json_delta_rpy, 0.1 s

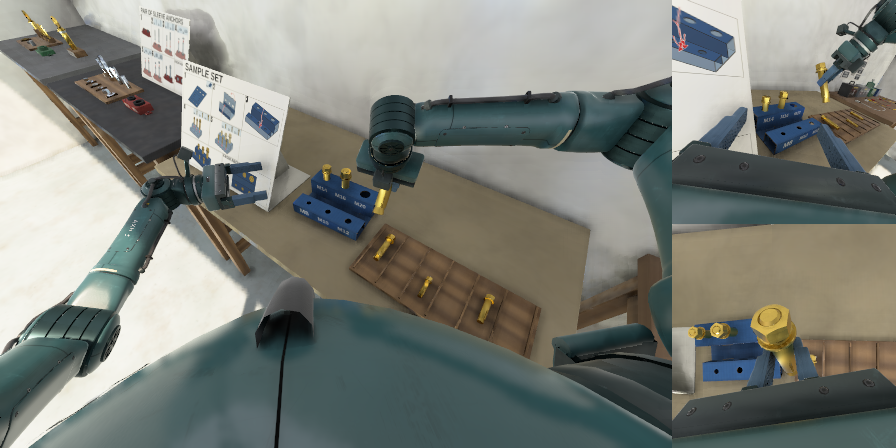R 486 -184 157, 39 -23 -89, -54 -84 -2, 26. L 572 105 130, 15 -99 -6, -99 -15 0, 98. Base. Head -9 52. Camera 104 -11 521, 61 -9 -78, -15 -99 0

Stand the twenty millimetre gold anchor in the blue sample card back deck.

{"right": {"position": {"x": 10.1, "y": 2.6, "z": 0.5}, "rotation": {"roll": -1.6, "pitch": -3.2, "yaw": 0.6}, "grip": 0.18}}
